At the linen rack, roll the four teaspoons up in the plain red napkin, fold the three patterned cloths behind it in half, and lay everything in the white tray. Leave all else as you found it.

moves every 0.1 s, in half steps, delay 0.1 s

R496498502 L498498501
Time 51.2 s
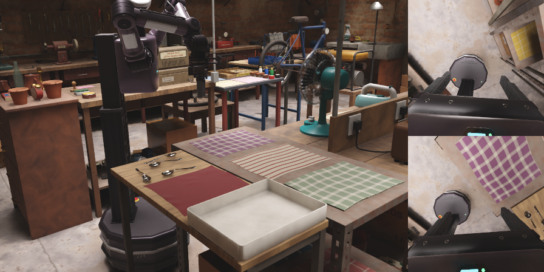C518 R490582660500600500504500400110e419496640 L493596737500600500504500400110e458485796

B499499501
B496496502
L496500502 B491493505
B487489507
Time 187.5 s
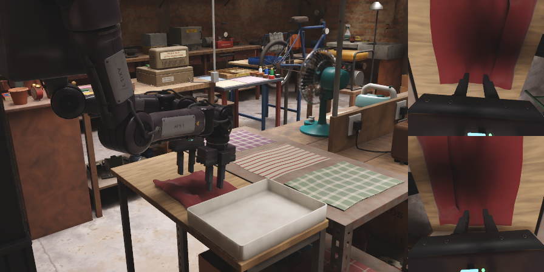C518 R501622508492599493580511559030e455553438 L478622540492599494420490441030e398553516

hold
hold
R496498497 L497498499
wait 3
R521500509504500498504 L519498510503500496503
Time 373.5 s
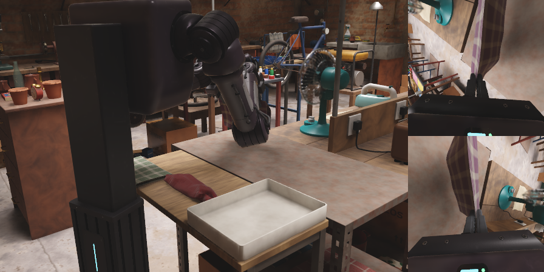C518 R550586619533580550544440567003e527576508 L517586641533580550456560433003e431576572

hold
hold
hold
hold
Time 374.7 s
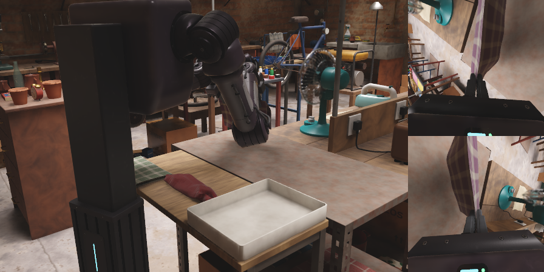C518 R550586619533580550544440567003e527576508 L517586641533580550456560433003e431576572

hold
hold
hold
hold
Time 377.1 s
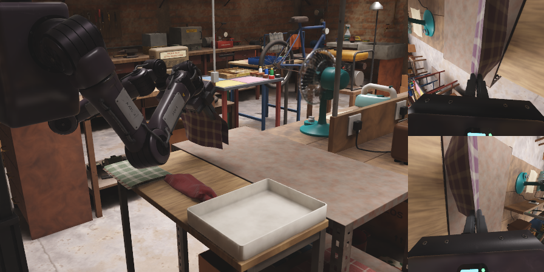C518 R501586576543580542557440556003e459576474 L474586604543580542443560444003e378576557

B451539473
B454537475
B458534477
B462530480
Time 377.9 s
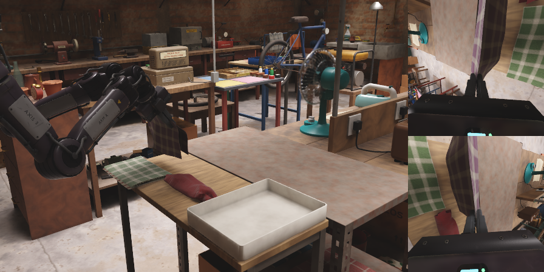C518 R468585556549580536564440548003e410576459 L444586588548580536436560452003e341576553

B492506496
hold
hold
hold
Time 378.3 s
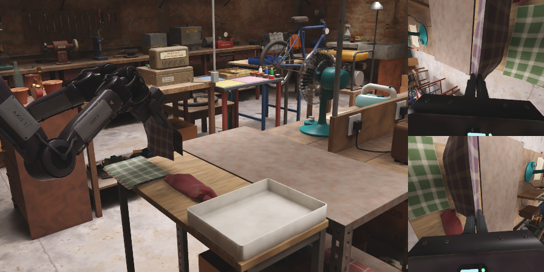C518 R465586555549580535565440547003e405576458 L442586586549580535436560453003e337576553

hold
hold
hold
hold
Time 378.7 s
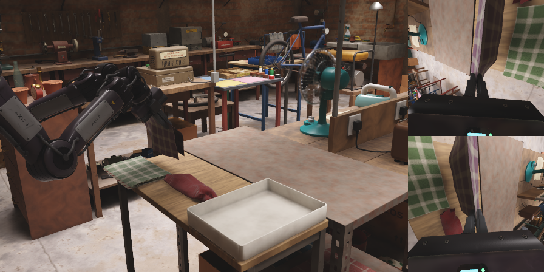C518 R465586554549580535565440547003e405576458 L442586586549580536436560453003e337576553

hold
hold
hold
hold
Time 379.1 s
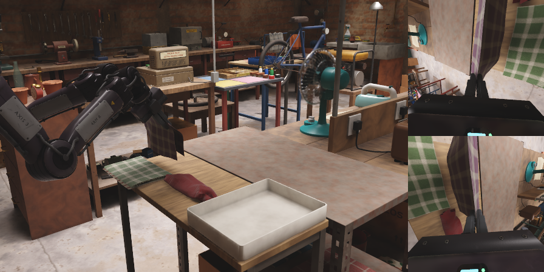C518 R465586554549580535565440547003e405576458 L442586586549580536435560453003e337576553

hold
hold
hold
hold
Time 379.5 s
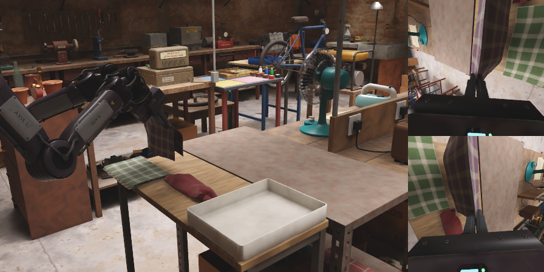C518 R465586554549580535565440547003e405576458 L442586586549580536435560453003e337576553

hold
hold
hold
hold
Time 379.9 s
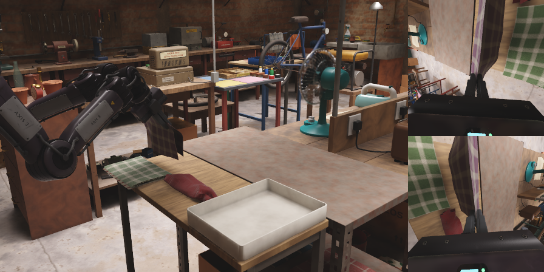C518 R465586554549580535565440547003e405576458 L442586586549580536435560453003e337576553

hold
hold
hold
hold
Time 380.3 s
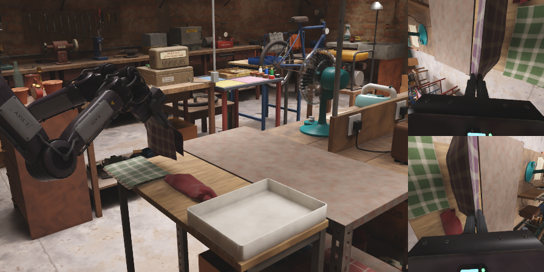C518 R465586554549580535565440547003e405576458 L442586586549580536435560453003e337576553

hold
hold
hold
hold
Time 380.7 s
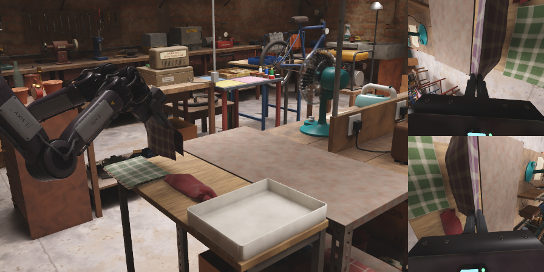C518 R465586554549580535565440547003e405576458 L442586586549580536435560453003e337576553

hold
hold
hold
hold
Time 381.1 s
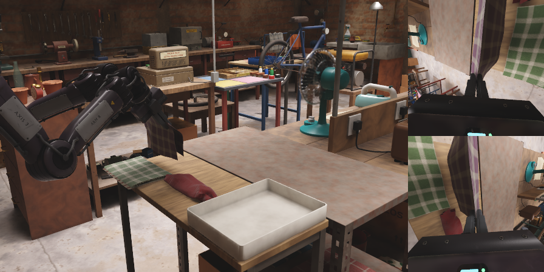C518 R465586554549580535565440547003e405576458 L442586586549580536435560453003e337576553

hold
hold
hold
hold
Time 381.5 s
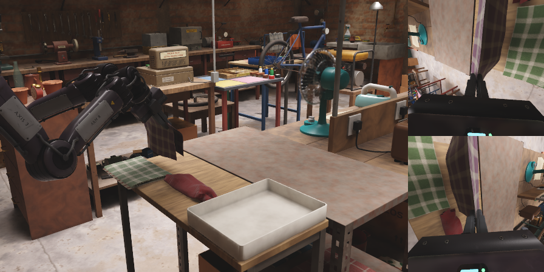C518 R465586554549580535565440547003e405576458 L442586586549580536435560453003e337576553

hold
hold
R492510502 L492510502
R489522504 L487522505
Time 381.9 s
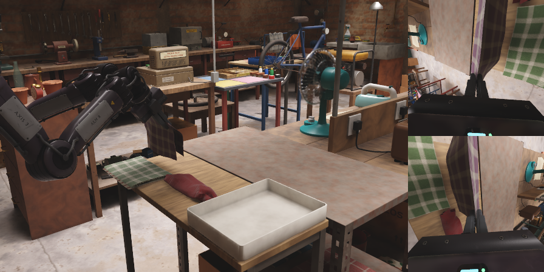C518 R465586555549580535565440547003e405576458 L442586586549580536435560453003e337576553

R486528503502500499500 L486526503
R485526502 L484526500501500497500
R485526497501498497500 L485526497
R485526494 L484526495504500498500
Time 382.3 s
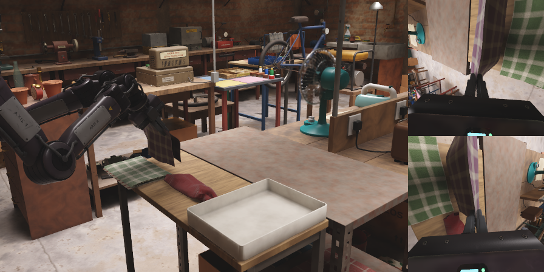C518 R462592555549579536564439547003e405576455 L439592587549579536436561453003e333578550

R486526492503500496500 L484526493504500498500
R485528490 L484528491503500496500
R482528487503500496500 L482528487503500496500
R481526486504500495500 L479526487503500496500
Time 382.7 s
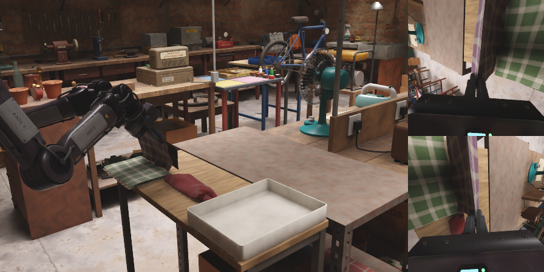C518 R459599554551578537563437546003e405577450 L436599585551578537437563454003e327581546

R480528484504500495500 L478526485504500495500
R477528483504500495500 L478528485503500494500e471510473
R476526481503500494500 L475528484503500494500e467510470
R474526482503500494500 L473526480505500493500e464508476
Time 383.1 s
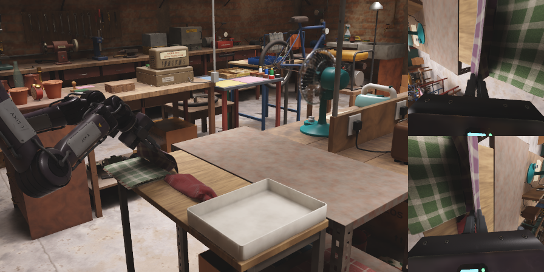C518 R455605550554575540560433544003e407577442 L432605582554575539440566456003e320584541

R474526482505500493500 L472526481506500494500e463508482
R473524480505500493500 L472524483505500493500
R474522482505500493500 L474522482505500493500
R475520484505500493500 L475522484505500493500
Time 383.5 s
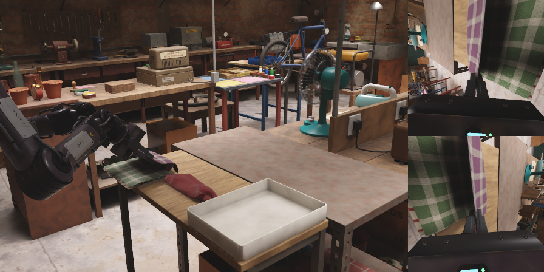C518 R449611546557570542557429542003e411574434 L426611578558570541443571458003e311585536

R477520483503500494500 L476520486505498493500
R478518485503500494500 L478518485505498493500
R479518487505500493500 L479516487506500494500
R480518484505500493500 L479516487506500494500
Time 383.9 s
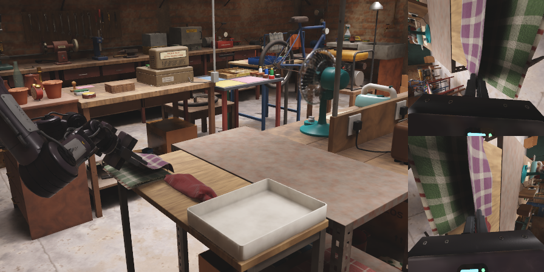C518 R445615543561566545553425539003e415570430 L421616574561566544447575461003e303586534

R481514486505502493500 L479516487505500493500
R481514486503502494500 L480514488505500493500
R480514488503500494500 L480514488505500493500
R482512487505500493500 L480512488505500493500
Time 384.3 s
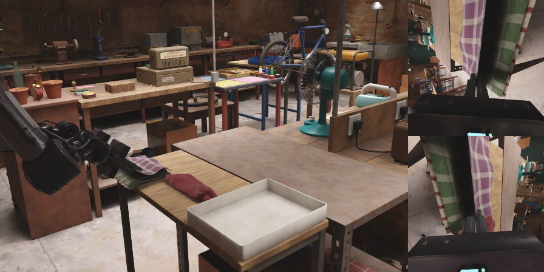C518 R440619540564561547549421536003e417569430 L417619571564561547451579464003e296585532

R482510487505500493500 L483510489505500493500
R484508488503500494500 L483508489506500494500
R490504494503500496500 L489504492
R496502497
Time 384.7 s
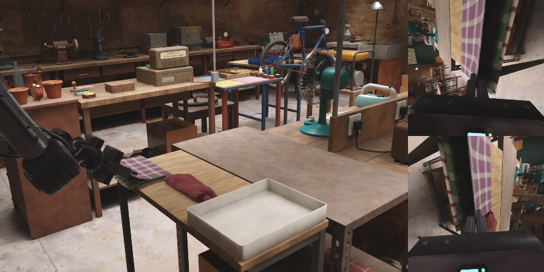C518 R437622537567556549545417533003e417569430 L414622569567556549454583467003e291584531

hold
L498500501499500498500
hold
hold
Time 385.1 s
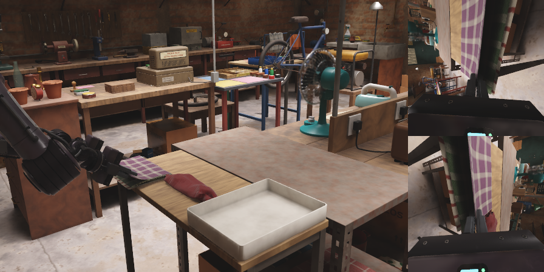C518 R437622537567556549545417533003e417569430 L414622569567556548455583467003e290584531

hold
R501492502502500499510 L502492504502500499510
R505486504501500497523 L506486506502498499523
R506486503 L506488506
R503490501502502499526 L501492502501500497526
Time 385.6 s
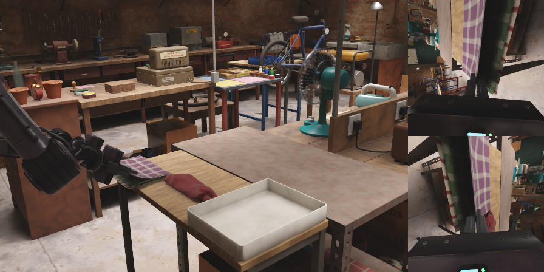C518 R438620538567555550544417533003e417569431 L415620569567556549455583467003e291585532

R491494496503500496500 L492494493503500496500
R480496488503500496503 L481496486503500496503
R468498479503500496500 L470496478503500496500
R460498474503500496503 L463498475504500495503
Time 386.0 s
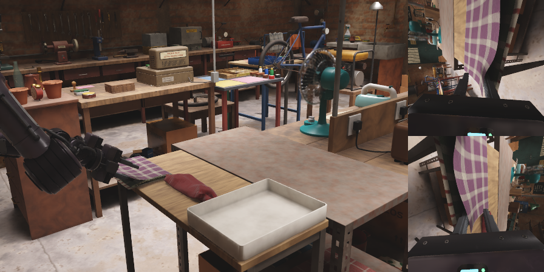C518 R437619537568553550543415531032e417569431 L413619568568554550457584468032e289584531

R459498470504500495500 L459498472504500495500
R459498472503500494503 L459498472504500495503
R467500477503500494500 L467498477503500494500e468488488
R476500486503500494500e477514496 L475500484503500494503
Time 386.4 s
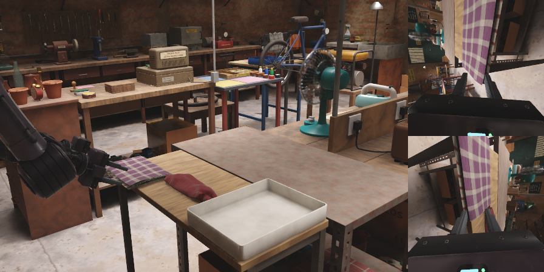C518 R428619531570550551540413529038e414571430 L405619562570550551460587471038e281582529

R486500492505502493500e477514495 L485502490505500493500
R493504495505502493505e479512495 L493504495505500493500
R496508497505500493500e481510494 L496510497505500493500
R497512499507500492500e479510495 L496512497507500492505
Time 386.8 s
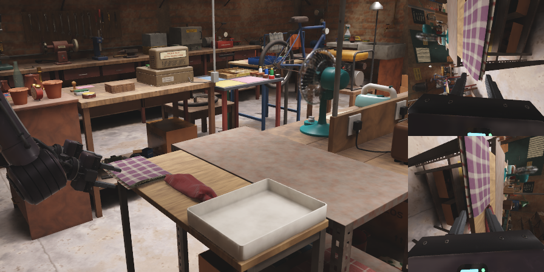C518 R425620528572544553536410526043e409574429 L402619560572544553465590474041e277580528

R496514497508500489500e478512498 L496514497507500492500
R496516497508500489505e477512499 L496518497507500492500
R497520499508500489500e477512499 L499520498508500489500
R497520499507500492500e478512501 L499518498508500489500
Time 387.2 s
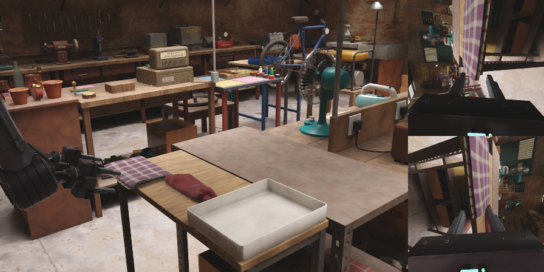C518 R425623528575536555529407521048e404576428 L401623560575537555470593478046e277580528

R497512499504500495500 L497512499
R497502499 L498504501501500497503
hold
hold
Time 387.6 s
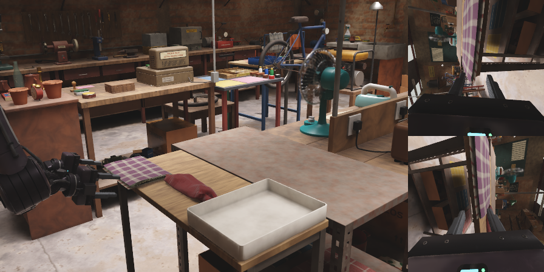C518 R424626528577531556525405518048e401578428 L401626560577531556475595481046e278580528

L499498498
hold
hold
hold
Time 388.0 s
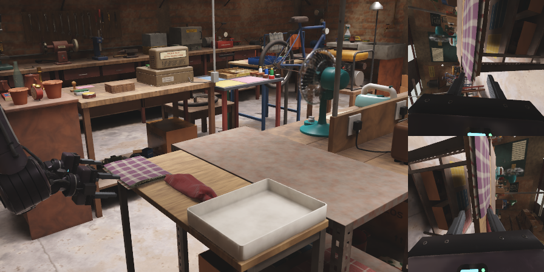C518 R424626528577531556525405518048e401578428 L401626560577531556475595481049e278580528

hold
L497498499
R497498499
L497498499
L497498499
R497498499
hold
R501498502 L500498500
R513500511e496502500 L512500509
R527500520e491504500 L527500520
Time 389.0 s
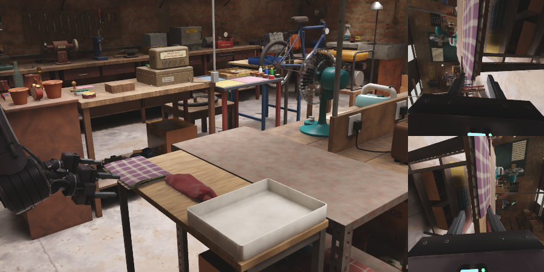C518 R424626528577531556525405518048e401578428 L401626560577531556475595481049e277580528

R529500520 L531500524
R527500520 L528500521
R522498515 L522498515
R516498512 L516498512
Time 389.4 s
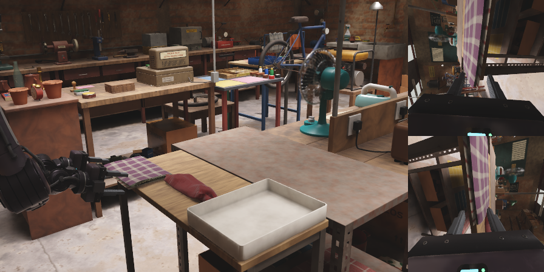C518 R431626533577531556525405518048e401578429 L407626564577531556475595481049e283582530

R509498509 L509498509
R505498504 L505498504
R503498501
L500500500
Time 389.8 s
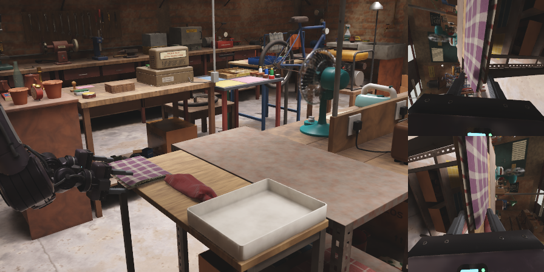C518 R433626535577531556525405518048e402578430 L410626566577531556475595481049e285583531

hold
R497500499500500500492 L497498499500500500491
L497498499
hold
hold
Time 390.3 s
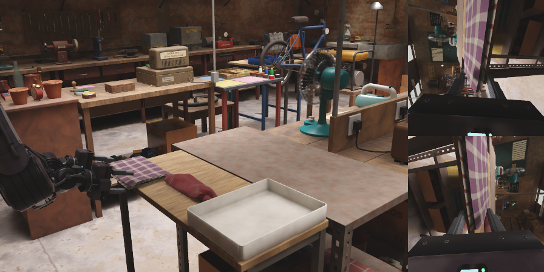C518 R434626535577531556525405518048e402578430 L410626567577531556475595481049e285583531

hold
hold
R498498501499500498482 L499498498500500500482
hold
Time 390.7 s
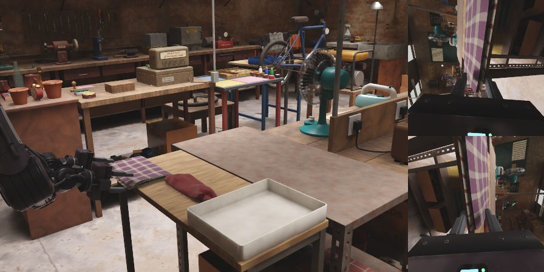C518 R434626535577531556525405518040e402578430 L410626567577531556475595481040e285583531

R499498498
R499498498
hold
R497498499500500500478 L497500499502500499478
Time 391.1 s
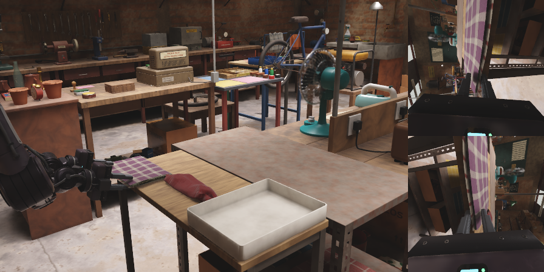C518 R434626535577531556525405519022e402578431 L411626566577531556475595481022e286583531

hold
L497498499500500500500
L497502499
hold
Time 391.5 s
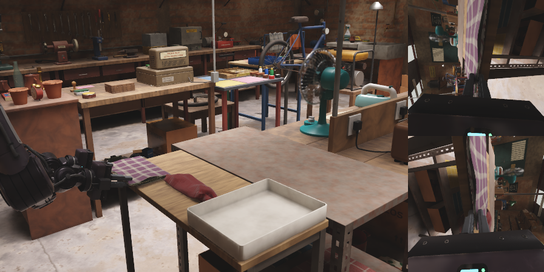C518 R434625535577530556524405518009e402578431 L411626566577530556476595482008e286583531

hold
hold
R499494498497500504500 L498494501497500504500
R500486500497500506500 L498486501497500506500
R501482502495500507500 L501480502495500507500
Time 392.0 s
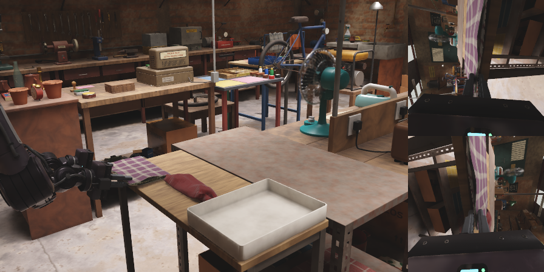C518 R434625535577531556525405518008e402578430 L411625567577531556475595481008e286583531

R504480503493500508500 L504478503495500507500
R506478503493500508500 L506476506495500507500
R507474505495500507500 L506474506495500507500
R507472505495500507500 L508472507493500508500
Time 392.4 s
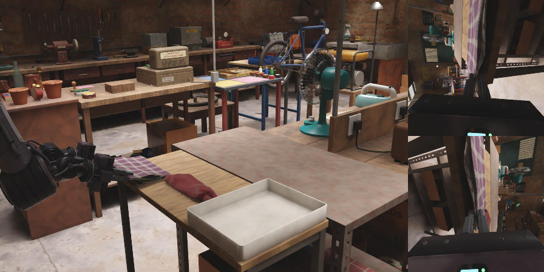C518 R435621536575539554531408523008e405576429 L412621567575538555469592478008e286583531

R508470507493500508500 L509472509491500509500
R513468511492500511500 L513468511492500511500
R518468513492500511500 L517466514492500511500
R521468513491500512500 L519466514492500511500
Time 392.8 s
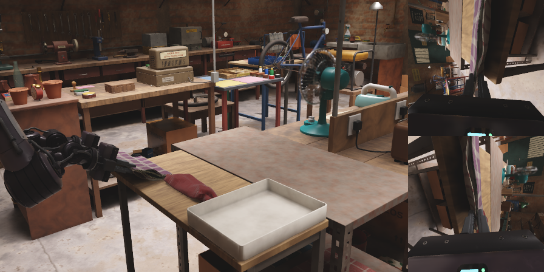C518 R437615538571547552538412528008e408575428 L414615569571547552462588472008e289584532

R519468514492500514500 L520468516491500512500
R520466516492500514500 L520468516491500512500
R520468516491500512500 L519468514492500514500
R519470514491500512500 L519470514492500514500
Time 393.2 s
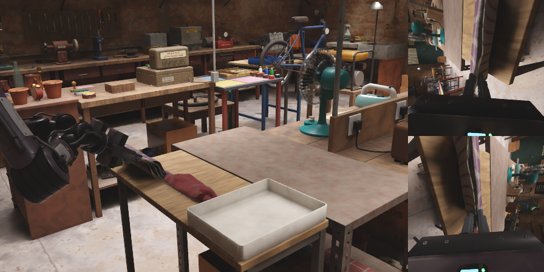C518 R442608541566557549546418533008e411573429 L419608573567557548454582466008e297585533

R519472514491500512500 L520472516491500512500
R520472516491500512500 L520474516491500512500
R520474516491500512500 L520474516492500511500
R520476516491500512500 L521476518492500511500e562492521
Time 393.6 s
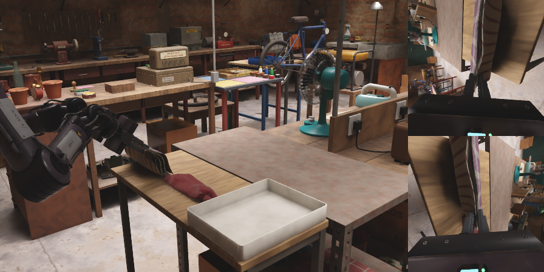C518 R448601545561566544553425539008e409575433 L424602576561566544447575461008e308586536

R521476518492500514500 L523476517492500514500e564488524
R523476517492500514500 L523476517491500512500
R520478516492500511500 L520478516491500512500
R512486509494500506500 L512486509
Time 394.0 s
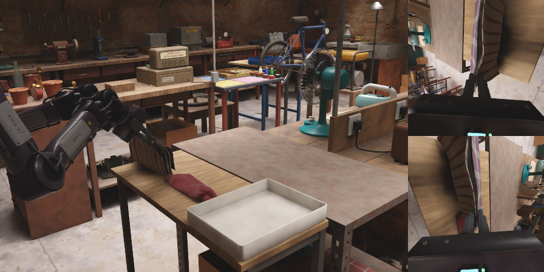C518 R453596549554574540560433544008e402579443 L430597581555574540440568456008e321583542

hold
hold
hold
hold
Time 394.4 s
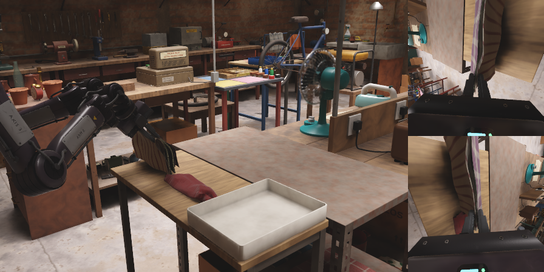C518 R455595550552577538561436546008e402579446 L432595582552576538438565455008e324582544

hold
hold
L498500501
hold
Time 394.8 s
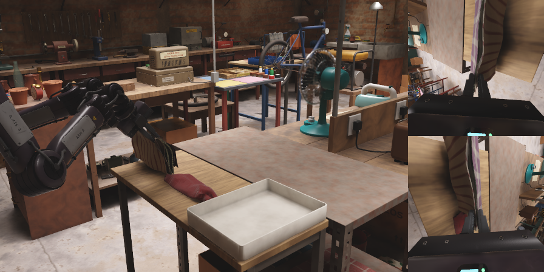C518 R455595550552576538561436545008e402579446 L432595582552576538438565455008e324582544

L497498499
hold
hold
hold
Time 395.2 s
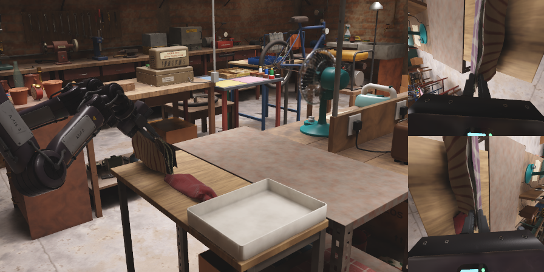C518 R455595550552576538561435545008e402579446 L432595582552576538438565455008e324582544

hold
hold
hold
hold
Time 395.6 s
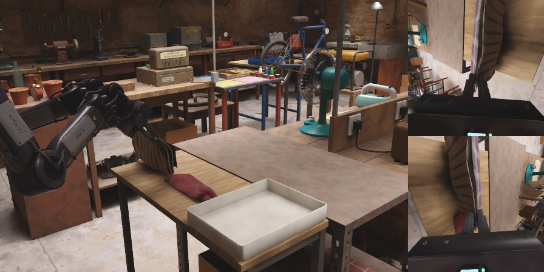C518 R455595550552576538561435545008e402579446 L432595582552576538438565455008e324582544

hold
hold
hold
hold
